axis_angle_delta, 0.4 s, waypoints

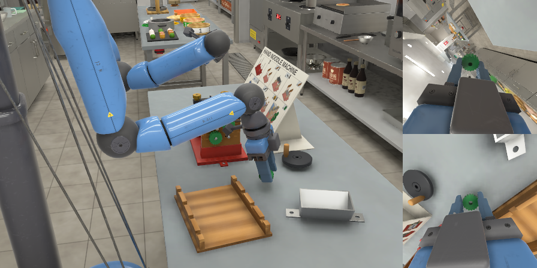R 500 -262 46, 26 -3 -96, -70 -70 -16, 36. L 524 203 265, 22 91 -34, -77 -5 -63, 36. Base. Camera 0 -1063 600, 33 84 -42, 92 -38 -4

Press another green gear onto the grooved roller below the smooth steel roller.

right position: -0.6 2.5 2.7; rotation: 0.97 -0.19 -0.16 31.9; gripper: 0.0
left position: -0.1 0.0 0.0; rotation: -0.09 1.00 0.03 0.5; gripper: 0.0
base: 0.0 0.0 0.0
